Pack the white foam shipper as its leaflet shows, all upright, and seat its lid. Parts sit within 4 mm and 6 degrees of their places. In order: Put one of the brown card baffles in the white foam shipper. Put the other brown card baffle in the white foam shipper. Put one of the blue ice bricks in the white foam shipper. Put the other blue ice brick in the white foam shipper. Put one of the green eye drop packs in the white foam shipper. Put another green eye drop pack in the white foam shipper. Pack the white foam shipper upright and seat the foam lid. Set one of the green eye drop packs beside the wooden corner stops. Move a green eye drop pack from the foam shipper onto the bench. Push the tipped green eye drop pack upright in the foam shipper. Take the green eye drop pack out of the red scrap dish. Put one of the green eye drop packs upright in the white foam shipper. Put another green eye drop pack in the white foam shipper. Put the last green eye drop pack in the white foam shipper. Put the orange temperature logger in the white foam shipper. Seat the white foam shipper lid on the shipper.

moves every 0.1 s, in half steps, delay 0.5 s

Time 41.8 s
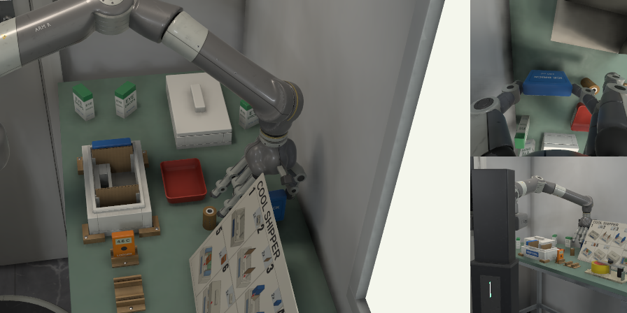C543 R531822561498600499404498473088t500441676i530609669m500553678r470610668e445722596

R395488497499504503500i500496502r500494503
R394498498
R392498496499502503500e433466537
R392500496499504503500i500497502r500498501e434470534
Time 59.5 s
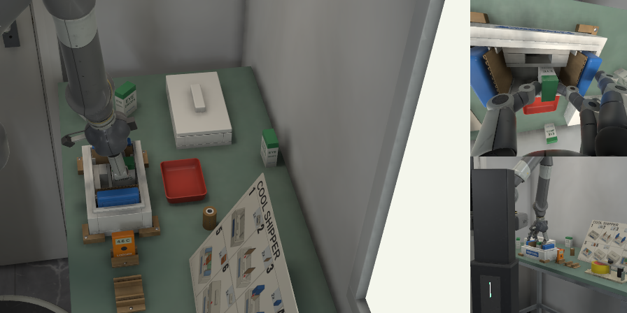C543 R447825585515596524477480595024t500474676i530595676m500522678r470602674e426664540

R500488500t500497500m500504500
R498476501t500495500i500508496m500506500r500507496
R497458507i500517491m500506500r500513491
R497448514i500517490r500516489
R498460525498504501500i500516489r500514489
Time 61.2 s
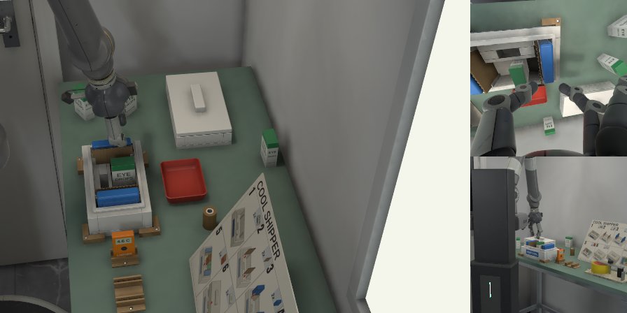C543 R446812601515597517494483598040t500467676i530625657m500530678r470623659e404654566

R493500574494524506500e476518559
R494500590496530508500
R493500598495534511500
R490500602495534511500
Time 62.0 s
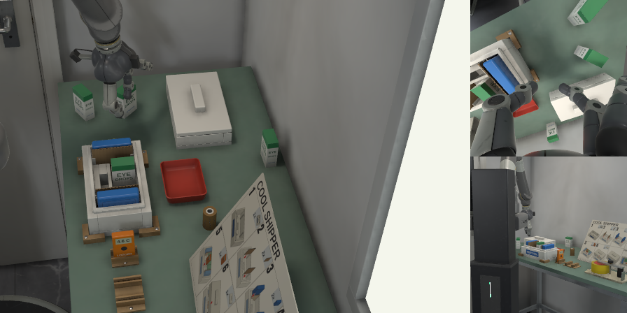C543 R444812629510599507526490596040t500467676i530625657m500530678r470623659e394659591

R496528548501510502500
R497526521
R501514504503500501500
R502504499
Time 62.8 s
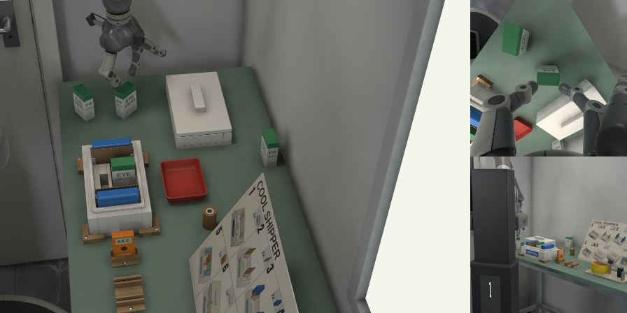C543 R441818660502600501556498583040t500467676i530625657m500531678r470623659e389676614

Rt500487500m500513500
hold
hold
hold
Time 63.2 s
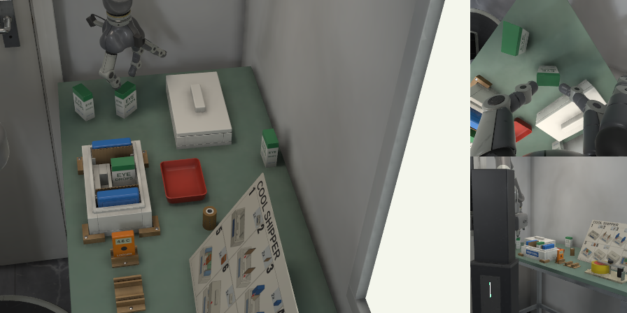C543 R441819660501600502556497583040t500467676i530625657m500531678r470623659e390677614

hold
R500508500
R500518500
R501530502
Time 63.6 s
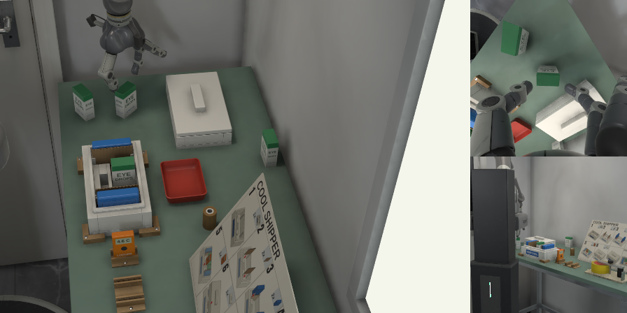C543 R441819660501600502556497583064t500456676i530625657m500543678r470623659e390677614

R501540502
R500538500
R499528498
R500512500
R500504500
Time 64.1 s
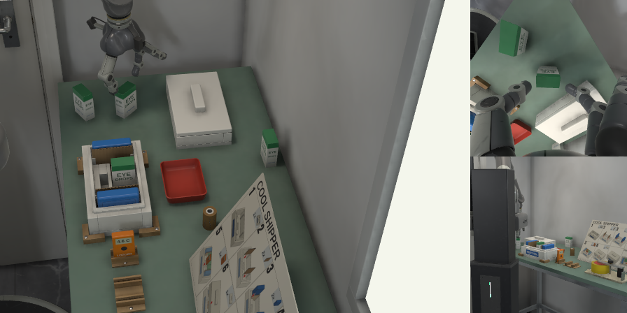C543 R441821660501600502556497583066t500454676i530625657m500543678r470623659e391678614

hold
hold
Rt500503500m500498500r500502498
Rt500505500m500495500
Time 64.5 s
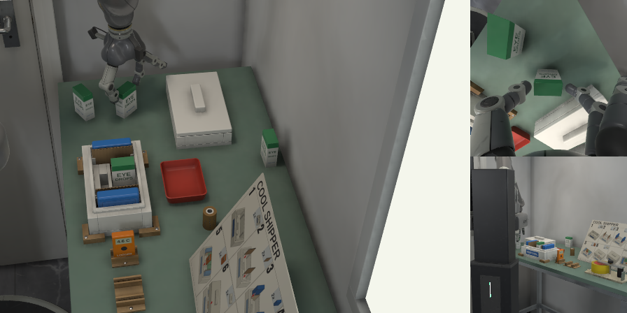C543 R441829660501600502556498583066t500454676i530625657m500543678r470623659e393682617

Rt500505500
Rt500505500m500495500
Rt500505500m500495500
Rt500505500m500495500
Rt500505500m500495500
Rt500502499m500498499
Rt500504499i500498501m500493499r500501499
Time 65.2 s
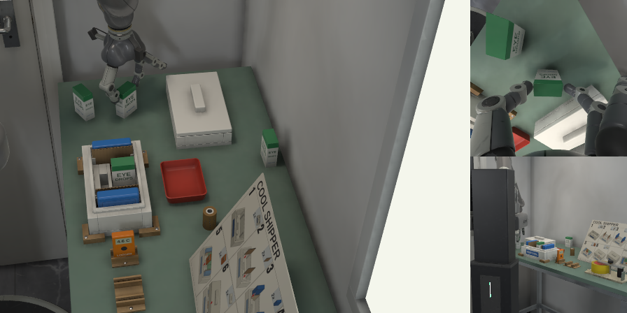C543 R441829660501600502556497583059t500458676i530625657m500540678r470622659e394683617

Rt500507498i500494505m500488497r500496503
Rt500508498i500493506m500487497r500493506
R500490500t500509498i500492506m500487497r500492506
R500476500i500492506r500494504
R500454500i500492506r500495503
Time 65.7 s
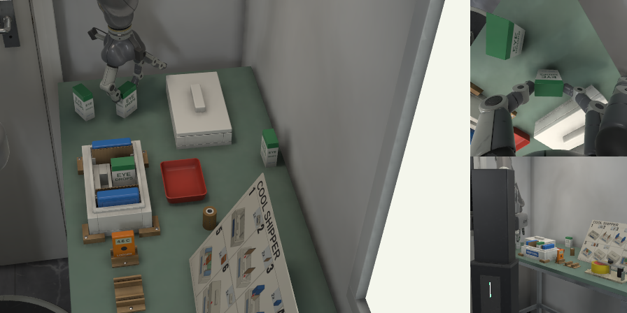C543 R441829660501600502556497583051t500462676i530624657m500536678r470622659e394683617

R501432497i500492505r500494504
R499414491i500492505r500492505
R501406480i500492505e468448459
R504416459500508500500i500492505e471448452
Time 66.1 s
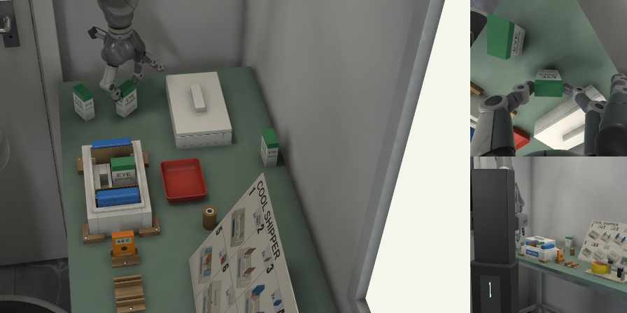C543 R441827660501600502556497583049t500463676i530615664m500535678r470613667e393682617

R505434435498520501500
R509458415498530501500
R508480404498534501500i500499500r500498501
R508494399498536501500
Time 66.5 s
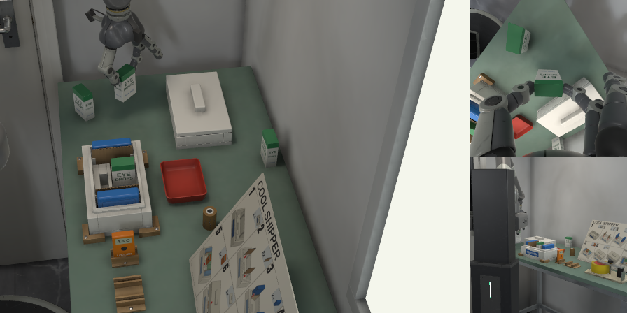C543 R441811659502600503556497583049t500463676i530606671m500535678r470605672e390674611

R508500399498536501500
R510500398498536501500i500498501r500498501
R510500398498536501500
R508500399497536499500
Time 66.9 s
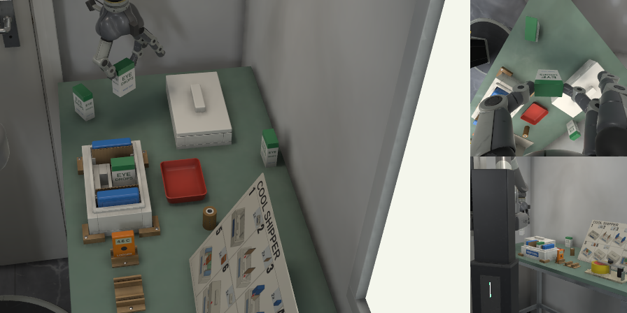C543 R443799643502600503569497572049t500463676i530599675m500535678r470602673e384663600

R508500399497536499500
R508500406500532500500
R507502416500528500500
R504506440498520501500
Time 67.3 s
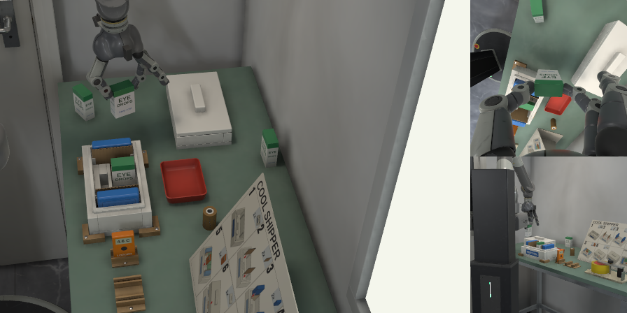C543 R444799621502600502586497551049t500463676i530598675m500535678r470600674e384657590

R502510467497510499500
R503508486
hold
hold
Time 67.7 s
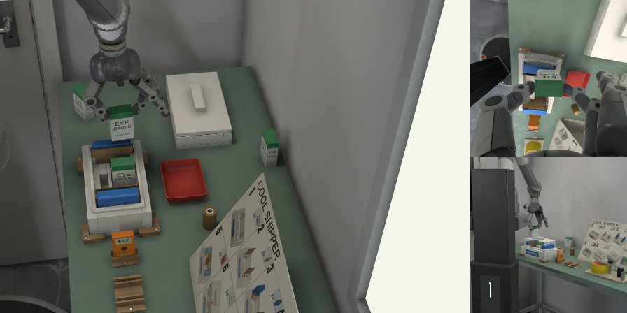C543 R446799600503600502596497527049t500463676i530597676m500535678r470600675e385653582

hold
R498512501
R498526501
R498542501500502500500
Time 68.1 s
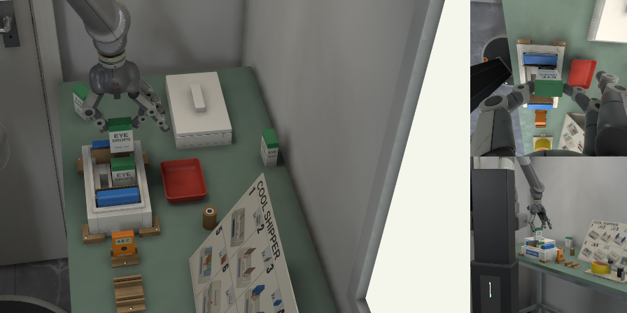C543 R447800593503600501598497520049t500463676i530597676m500535678r470600675e386652580

R500552500e533526536
R499556498500500500500
R500556500
R500556500
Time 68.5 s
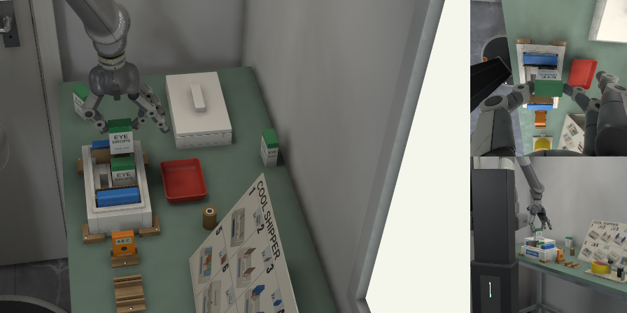C543 R446802593503600500598497520049t500463676i530597676m500535678r470600675e387653581

R500554500
R501544502
R501532502
R502518503
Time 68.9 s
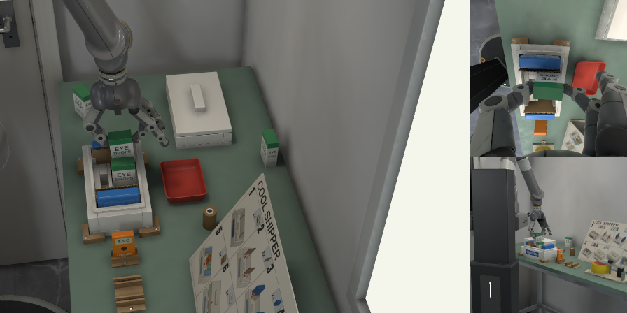C543 R446813593503600500598497519049t500463676i530597676m500534677r470600675e394658588

hold
hold
hold
R501500504t500507499i500499500m500492499r500499500
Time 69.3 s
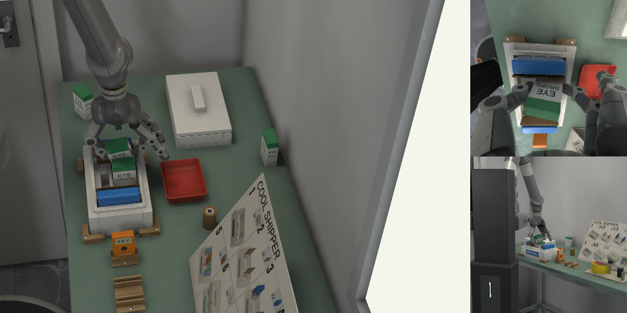C543 R446823592503600500598497519050t500461676i530597676m500534677r470600675e403663591

Rt500502500m500497500
R501500504t500499500i500501500m500501500r500501500
R501496504t500498500i500501500m500502500r500501500
R499486503t500497500m500503500
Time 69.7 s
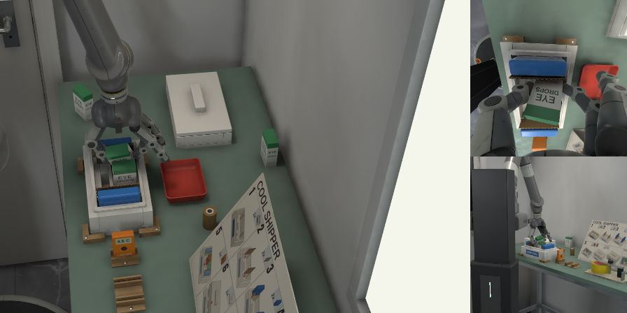C543 R446824592503600500598497519050t500462676i530597676m500534677r470600675e405664591

R499472503t500496500m500504500
R496456508t500494500i500513492m500507500r500512493
R489448519500504500500i500520487r500514491
R474458548500520500500t500497500i500520487r500512492
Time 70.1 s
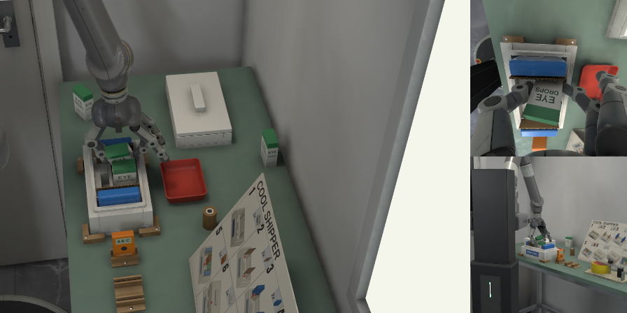C543 R446824592503600500598497519053t500460676i530597676m500536678r470600675e405664591

R460476574498536501500t500499500i500515489r500513490
R454492590498546501500i500509493r500514488
R451500597500550500500i500505495r500512490
R450500595501550502500i500503497r500508493
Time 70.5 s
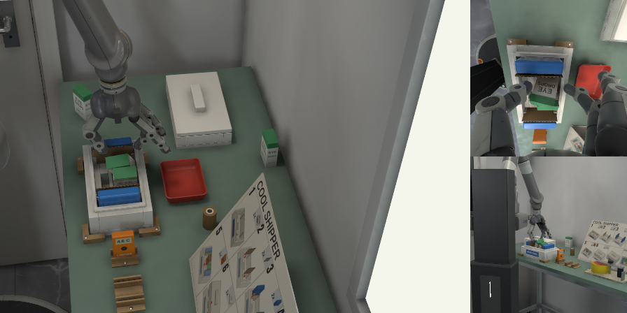C543 R446817594503600501598497519063t500455676i530603672m500541678r470606671e399661590

R450500595501550502500r500503497
R450500595500550500500r500505496e423534550
R450500595500550500500e423538546
R448502596502550499500e428540540
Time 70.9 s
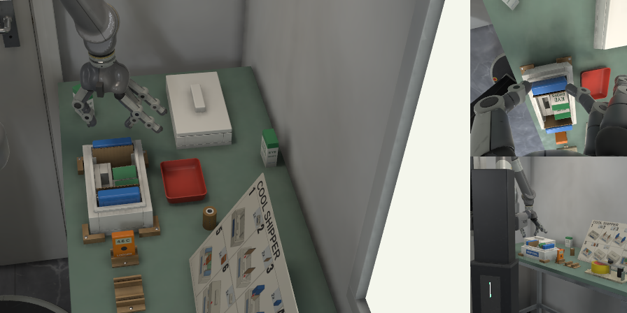C543 R437812611503600499599497490066t500454676i530622659m500543678r470618663e384660596

R452504594502548499500e436542537
R458514585503540501500e448544537
R463526572503530501500
R478530543
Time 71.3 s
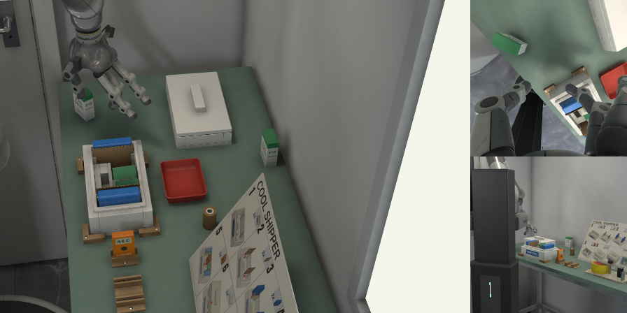C543 R426812632502600498588497453066t500454676i530624657m500544678r470621660e368666608

R490526518501504502500
R499514503
hold
hold
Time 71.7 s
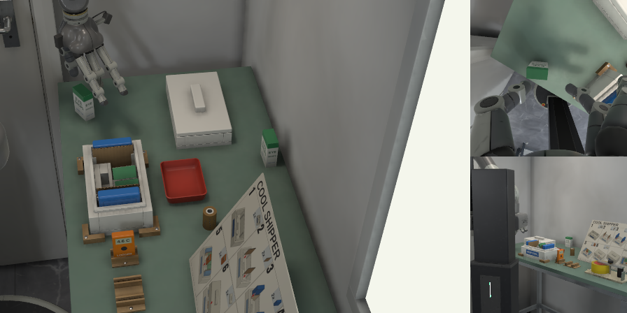C543 R416814651502600498567497426066t500454676i530624657m500544678r470623658e353676617

hold
R500510500
R499520498500498500500
R499532498
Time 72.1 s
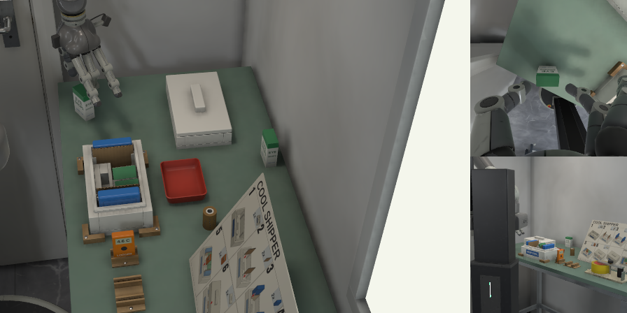C543 R414819656501600498564497423066t500454676i530624657m500544678r470624658e351682621

R502540499
R500536500
R502526499
R499512498
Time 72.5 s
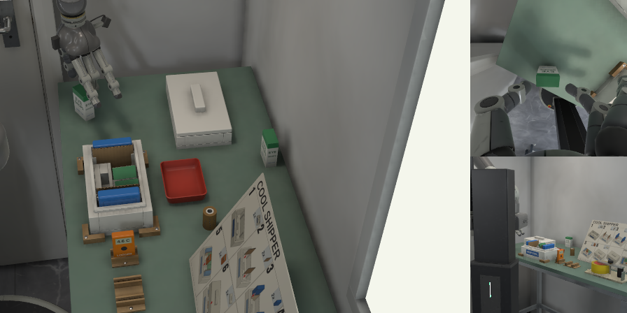C543 R414820655501600498564498424066t500454676i530624657m500544678r470624658e351682621

hold
R500500500
hold
Rt500504500m500496501r500501499
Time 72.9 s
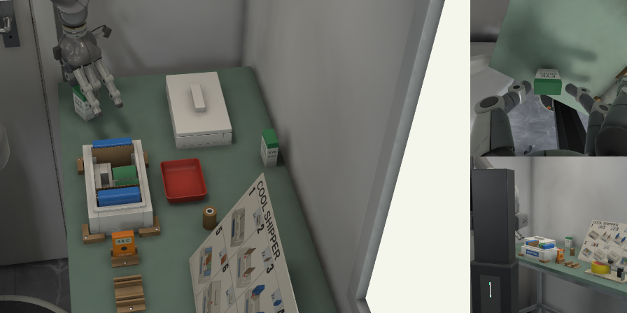C543 R414828655501600498565497424066t500454676i530624657m500544678r470624658e353686625

Rt500505500
Rt500505500m500495500
Rt500505500m500495500
Rt500505500m500495500
Rt500505500m500495500
Rt500505500m500495500
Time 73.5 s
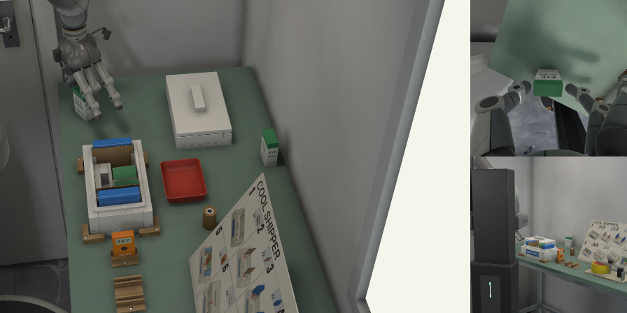C543 R414829655501600498565498424066t500454676i530624657m500543678r470623658e353687625

Rt500502499m500497499
Rt500504499i500497503m500492498r500499500
Rt500507498i500494505m500488497r500496504
R500498500t500508498i500492506m500488497r500492506
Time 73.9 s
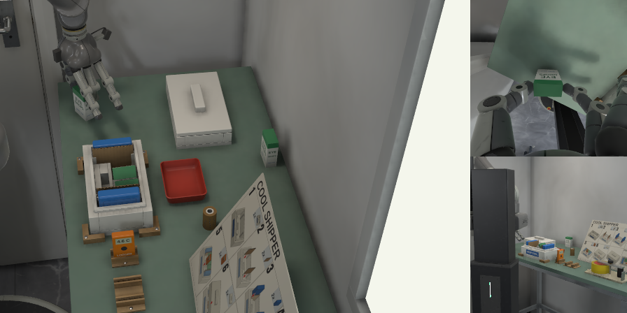C543 R414829655501600498565498424054t500460676i530624657m500537678r470623659e354687625

R500488500t500509498i500492506m500488497r500493506
R500472500i500492506r500492506
R500448500i500492505r500492505
R501426497i500492505r500493504
R505410489i500492505r500496503
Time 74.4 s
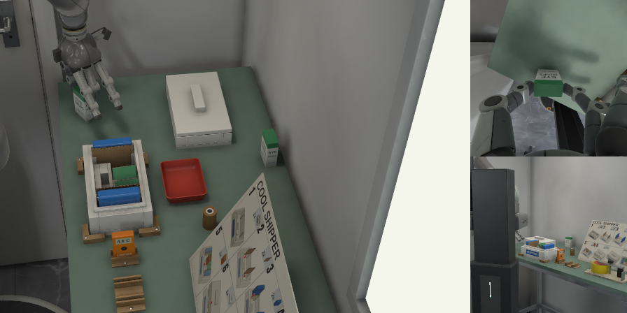C543 R414829655501600498565498424050t500462676i530622659m500535678r470619662e354687625

R509406477500498500500i500492505r500494504
R520420454500488500500i500492504r500495503
R530438433497476499500i500492504r500500499
R539464417497470499500i500493504r500501499
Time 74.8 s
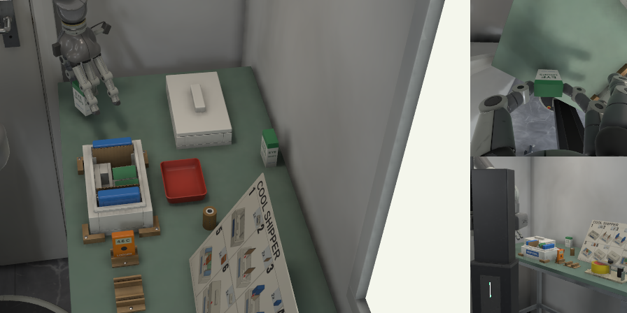C543 R414823655501600498565498424049t500462676i530611667m500534678r470610669e352683622

R542486408498466501500r500498501e542462458
R545498404498464501500r500495503
R543500405498464501500
R543500405497464499500
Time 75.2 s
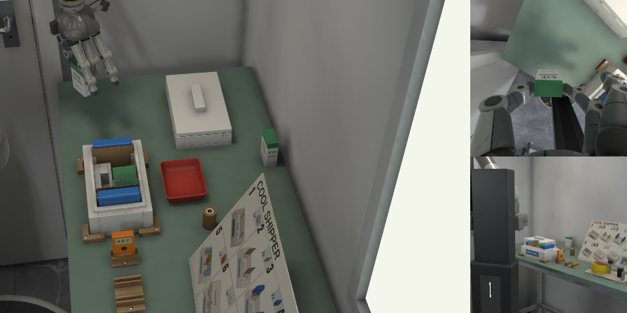C543 R416803650502600499568498427049t500462676i530602673m500534678r470602674e351670610

R543500405499466498500
R543500405500466500500
R542498403498464501500
R542500403497464499500
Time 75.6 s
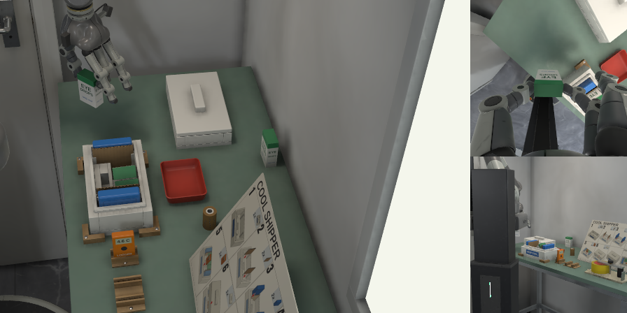C543 R425799630502600499584498446049t500462676i530595676m500534678r470601674e360660600

R543500405499466498500
R542500408499466498500
R542500408497466499500
R539500414497468499500
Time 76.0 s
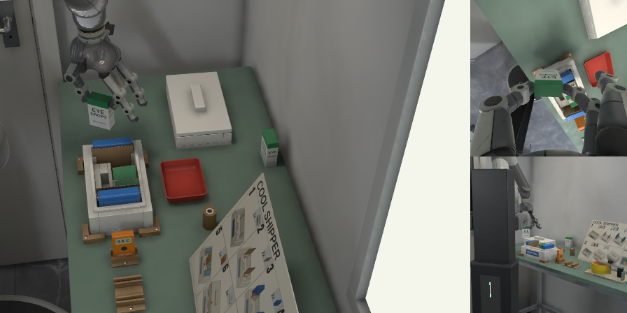C543 R434799609502600500596498471049t500462676i530595677m500534678r470599675e372654589

R534502425500472500500
R523506447500482500500
R514508470499492498500
R505506489
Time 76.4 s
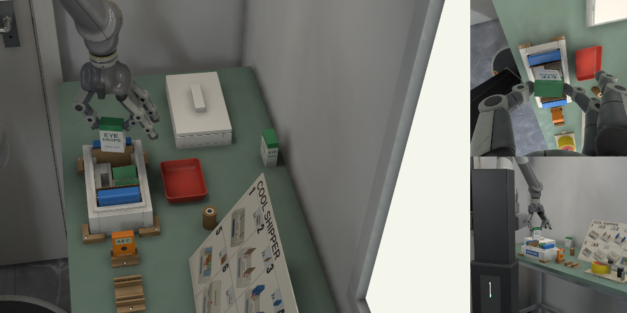C543 R443799588503600501600497498049t500462676i530595677m500534678r470599675e382651579

hold
R500500500498500501500
hold
hold
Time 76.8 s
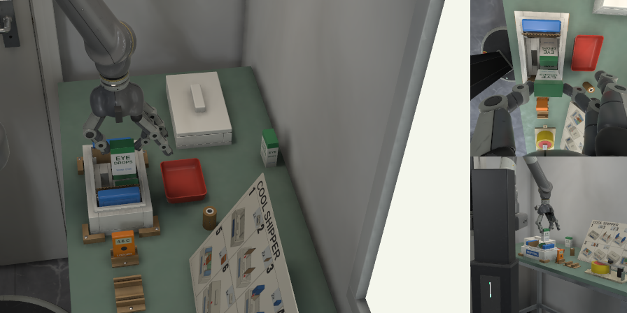C543 R450799572502600501598497519049t500462676i530595677m500534678r470599675e390650573

R499512503
R501526504
R502540503502500499500e533520524
R503552501e544526524
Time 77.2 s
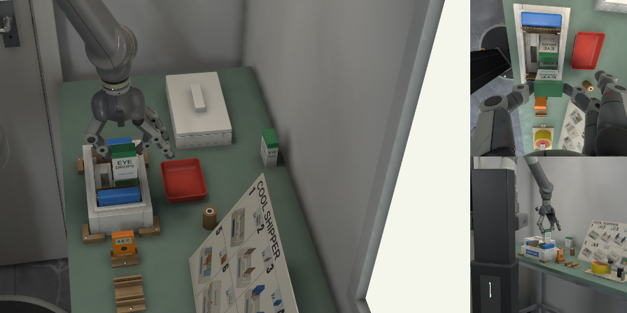C543 R451800571503600500598497520049t500462676i530595677m500534678r470599675e391651573

R501558497
R499556496
R499554496
R499550496
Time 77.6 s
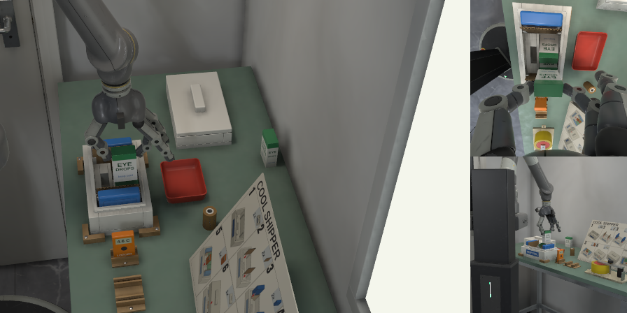C543 R451803571502600500598498520049t500462676i530595677m500534678r470599675e394652575

R501538497
R500530500
R500518500
hold
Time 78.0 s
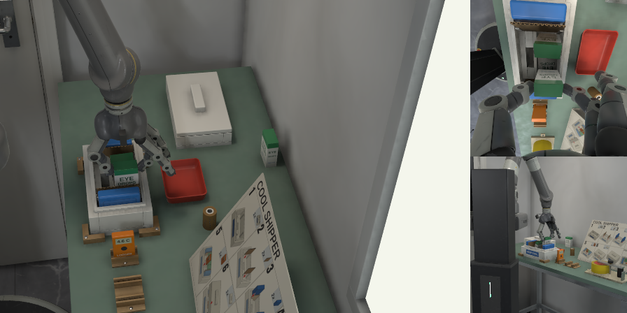C543 R451815571503600501598497520049t500462676i530595677m500534678r470599675e405659580

R500502500500500500500
hold
Rt500506499m500491499
R500500500t500502500m500497500
